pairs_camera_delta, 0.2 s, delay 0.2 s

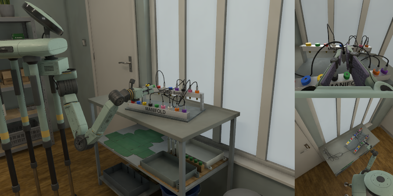R 15 -54 1461, 74 -22 63, 66 9 -75, 11. Base. Camera 1313, -4 -96 -27

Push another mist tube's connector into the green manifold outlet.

position x=+29 y=+53 z=+7 rotation rx=+4.0 ry=-0.9 rz=+2.4 grip=-11 | base forward=+0 left=+0 turn_left=+0.0
